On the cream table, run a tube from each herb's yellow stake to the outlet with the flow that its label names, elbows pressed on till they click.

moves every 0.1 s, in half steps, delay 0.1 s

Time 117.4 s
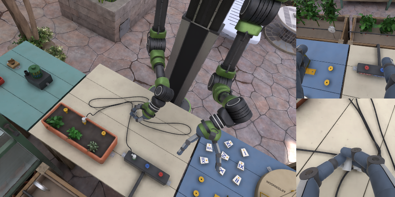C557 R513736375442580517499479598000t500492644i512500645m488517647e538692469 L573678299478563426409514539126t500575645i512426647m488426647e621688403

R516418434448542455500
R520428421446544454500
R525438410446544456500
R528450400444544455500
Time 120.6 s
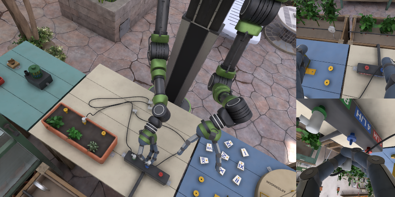C557 R530728309507569428590526534000t500493644i512500645m488517647e539678440 L573678299478563426409514539126t500575645i512426647m488426647e621688403

R498520504
R499514502
R499512502
R498510504
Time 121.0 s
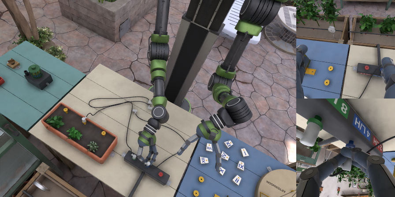C557 R530732309507568427591526534000t500493644i512500645m488517647e539678440 L573678299478563426409514539126t500575645i512426647m488426647e621688403

R498508504
R498504504
hold
hold
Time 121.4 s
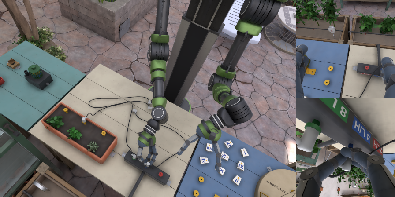C557 R530734309507568427591526534000t500493644i512500645m488516647e539677439 L573678299478563426409514539126t500575645i512426647m488426647e621688403

Rm500493498
hold
hold
R499502502t500510495i500493497m500489496
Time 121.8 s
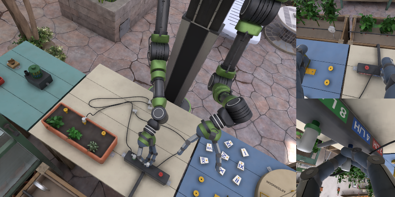C557 R530734309507568427591526534000t500493644i512500645m488516647e538677439 L573678299478563426409514539126t500575645i512426647m488426647e621688403

R499506502t500516491i500488494m500484493
R499510502t500517491m500483493
R500514504t500520488i500485491m500480491
R498518504t500523485i500482489m500477489
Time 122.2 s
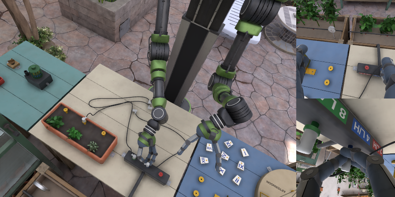C557 R530735309507568427591526533000t500495643i512499645m488515646e539677439 L573678299478563426409514539126t500575645i512426647m488426647e621688403

R498522504t500526482i500480487m500473487
R499518502t500529479i500477485m500471485
Rt500529478i500477484m500470484
R499510502t500520487i500487491m500477490
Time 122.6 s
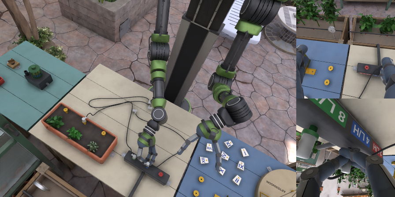C557 R530736309507568427591526533000t500496642i512496643m488515646e538677438 L573678299478563426409514539126t500575645i512426647m488426647e621688403

R499504502t500501498i500508500m500491497
R498500504t500486503i500522504m500502500
R498498504t500484504i500522504m500503501
R498496504t500485505i500518504m500504501
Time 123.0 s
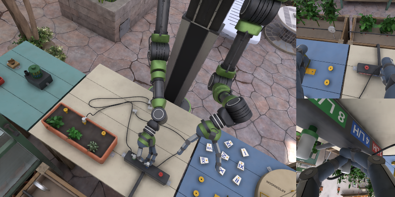C557 R530736309508568427591526534002t500491642i512505644m488516646e539677438 L573678299478563426409514539126t500575645i512426647m488426647e621688403

R498492504
R499492517t500498500i500506501
R498490528501502498500
R497480530501510489500m500499500
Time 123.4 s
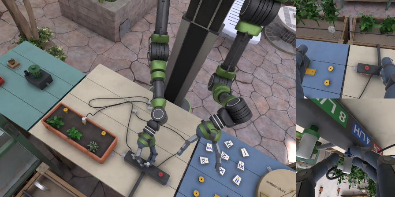C557 R530736310507569428591526534021t500480646i512518646m488519647e538678441 L573678299478563426409514539126t500575645i512426647m488426647e621688403

R498468523503520479500i500501500
R498460513504528473500i500499500
R498456504506530469500
R496458494505532467500
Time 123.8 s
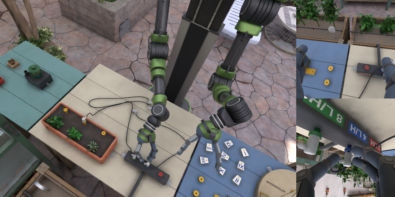C557 R529731313507569428596516524021t500481645i512519646m488518647e539680443 L573678299478563426409514539126t500575645i512426647m488426647e621688403

R495460487505532467500
R492466479505532467500
R489474472507532468500
R487482472505528471500
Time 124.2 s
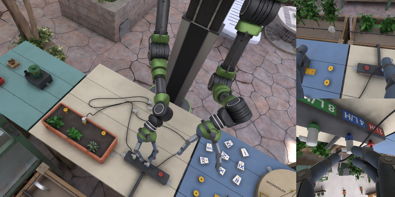C557 R528725311507570429600497507020t500481645i512518646m488518647e539676437 L573678299478563426409514539126t500575645i512426647m488426647e621688403

R486492473505522476500
R490496484502514486500
hold
hold
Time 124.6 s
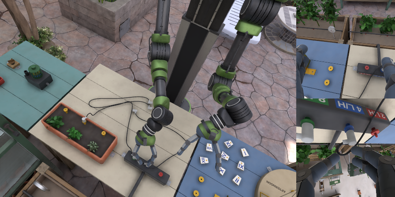C557 R526724306507570429599485494020t500481645i512518646m488518647e538671431 L573678299478563426409514539126t500575645i512426647m488426647e621688403

hold
hold
hold
R500506504
R500514504
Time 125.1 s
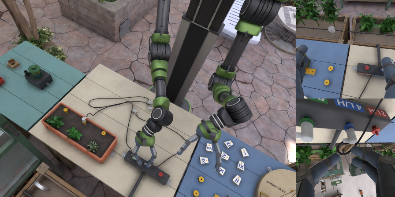C557 R526724306507570429599484494020t500481645i512518646m488518647e538670431 L573678299478563426409514539126t500575645i512426647m488426647e621688403

R500520504
R500520504
R499524506
R497534510t500500501i500501501
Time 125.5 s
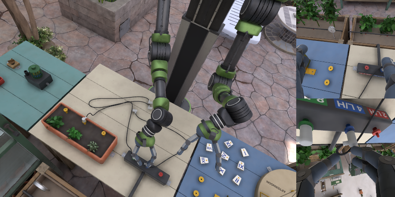C557 R527726306507570429599484494020t500481645i512517645m488518647e538670430 L573678299478563426409514539126t500575645i512426647m488426647e621688403

R497544512
R496550513
R496548513i500503503
R495552515
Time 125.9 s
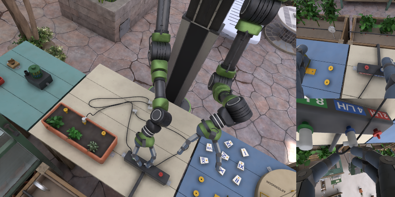C557 R527727306508568427598483494020t500481646i512517644m488518647e538670430 L573678300478563425409514539126t500575645i512426647m488426647e621688403

Ri500503504
hold
hold
Rt500501499i500502505
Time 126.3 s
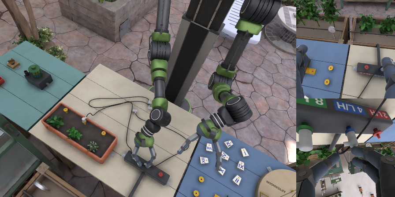C557 R526727306509568427598482495020t500481646i512518644m488518647e537670430 L573678300478563425409514539126t500575645i512426647m488426647e621688403

hold
Ri500503505
hold
R498552514t500499500i500503505
R498542513
R500526509i500503506
R500510504
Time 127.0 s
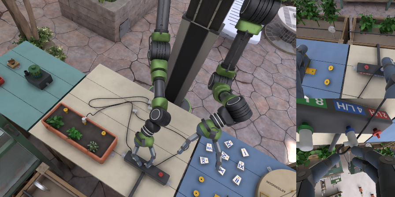C557 R526727306509568427598482495020t500481645i512518646m488518647e537670430 L573678300478563425409514539126t500575645i512426647m488426647e621688403

R502496501
R505488504509496509500t500499500i500505503m500501500
R509480513514486513500
R513474528522474519500i500505501
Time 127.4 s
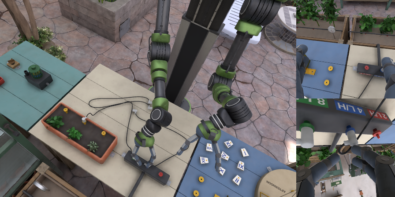C557 R527726306508572431599485496022t500480645i512521650m488519647e538670430 L573678299478563426409514539126t500575645i512426647m488426647e621688403

R513468546530460525500i500500498
R514470562538450532500i500498496
R514476573541446535500i500497496
R515482580543444536500
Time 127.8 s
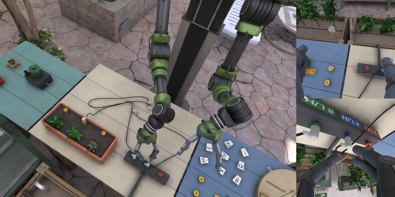C557 R529722315510585448598499518022t500480645i512520647m488519647e538673434 L573678299478563426409514539126t500575645i512426647m488426647e621688403

R513488588544444537500
R514492595545442535500
R513496602545442535500
R513498606545442535500
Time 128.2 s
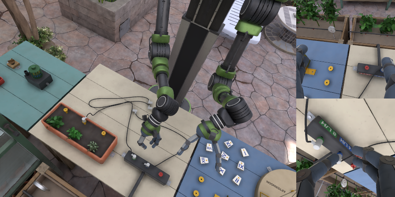C557 R532720330505596473586510549022t500480645i512519646m488519647e539678440 L573678299478563426409513539126t500575645i512426647m488426647e621688403

R514502611544444537500
R513506612544444537500
R511512612544444537500
R509516611545442535500
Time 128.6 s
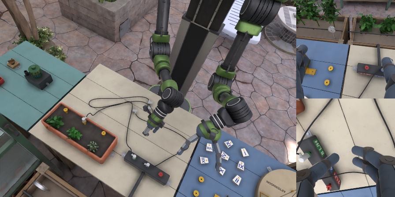C557 R534721348489599496564510576022t500480645i512519646m488519647e542683448 L573678299478563426409514539126t500575645i512426647m488426647e621688403

R508520608545442535500
R505524605545444535500
R504528599545444535500
R502532592545444535500
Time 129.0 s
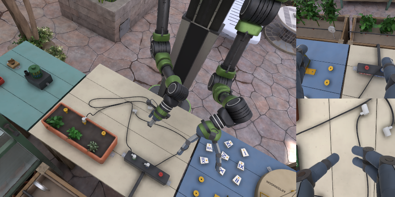C557 R534725365468594514536498593022t500480645i512519646m488519647e543687457 L573678299478563426409514539126t500575645i512426647m488426647e621688403

R500536584545444535500
R496540573544444537500
R494544564543444536500
R491546551538450532500
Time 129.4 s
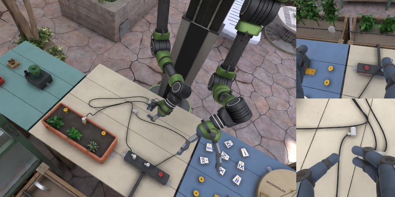C557 R533731377444580522508479597022t500480645i512519646m488519647e544690466 L573678299478563426409514539126t500575645i512426647m488426647e621688403

R488546539529464523500
R488538525518478513500
hold
R495510506
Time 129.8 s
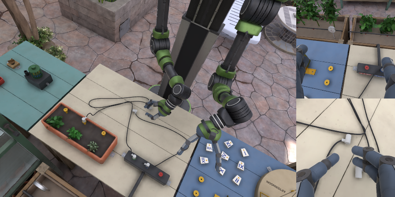C557 R531737382433571522495466594022t500480645i512519646m488519647e544692470 L573678299478563426409514539126t500575645i512426647m488426647e621688403

hold
hold
hold
R483502507
R465508512500498500500
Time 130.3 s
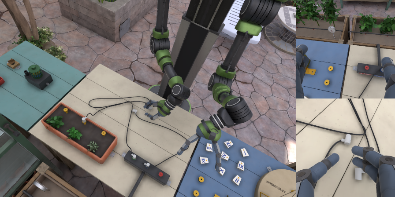C557 R531737382433571522494466594022t500480645i512519646m488519647e543692470 L573678299478563426409514539126t500575645i512426647m488426647e621688403

R446514521
R436520523
R431526524500498500500
R432530523
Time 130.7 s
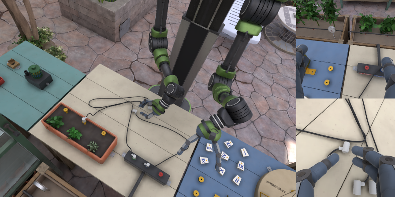C557 R522740385433571521494466594022t500480645i512519646m488519647e540693475 L573678299478563426409514539126t500575645i512426647m488426647e621688403

R444534520500496500500
R460536514
R478534509
R489528504
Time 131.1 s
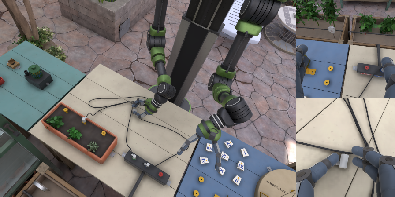C557 R514746388432571520492465593022t500480645i512519646m488519647e539694478 L573678299478563426409514539126t500575645i512426647m488426647e621688403

R496522503
R499516502
hold
Rt500498501
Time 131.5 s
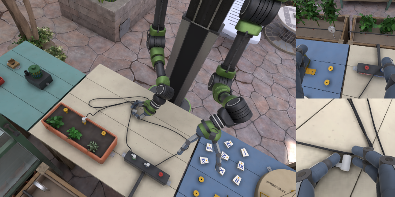C557 R513748387432571520492466594020t500482644i512519646m488519647e539694478 L573678299478563426409514539126t500575645i512426647m488426647e621688403

Rt500502501i500496500m500494499
hold
Rt500502501i500496500
Rt500502501i500496500m500501500
